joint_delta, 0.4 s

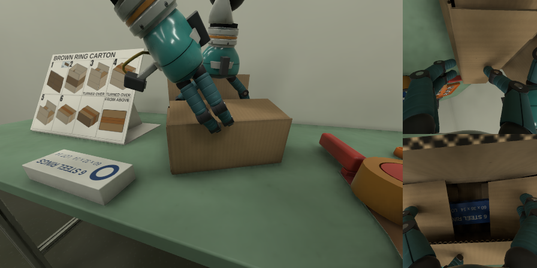R joints 135 46 -123 98 -74 49 -23, 550 -96 97, 27 1 -96, 2 -100 0, 126, tips 0 -98 129, 12 91 135, -12 92 135. L joints 97 48 -71 123 -118 58 99, 434 -73 123, 33 -56 -76, 92 3 39, 50, tips 0 34 146, 12 -33 146, -12 -33 147. Torso joints 446. Base. Head -8 22. Camera 196 -13 175, 92 -13 -37, -14 -99 0

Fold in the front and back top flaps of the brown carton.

R495498496499496497500500t500506505i500497502m500496502 L475490485487462490495505t500504501i500500500m500500500 B500500500
